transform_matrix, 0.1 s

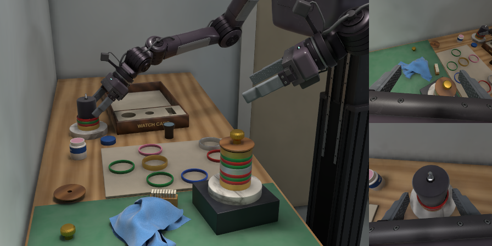R 625 -330 81, 73 -3 -68, -3 -100 0, 82. L 459 332 322, 67 -51 -54, -61 -79 -1, 110. Base. Camera 922 1054 587, -37 -85 -37, -91 40 0
right matrix: 0.680 -0.031 0.732 0.625 -0.018 -0.999 -0.026 -0.330 0.733 0.005 -0.680 0.081; gripper: 0.082
left matrix: 0.421 -0.609 0.672 0.459 -0.337 -0.793 -0.508 0.332 0.842 -0.012 -0.539 0.322; gripper: 0.110
base: 0.000 0.000 0.000

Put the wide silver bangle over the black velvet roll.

right matrix: 0.681 0.001 0.732 0.586 0.004 -1.000 -0.002 -0.306 0.732 0.005 -0.681 0.095
left matrix: 0.422 -0.609 0.672 0.458 -0.337 -0.793 -0.508 0.332 0.842 -0.012 -0.540 0.323
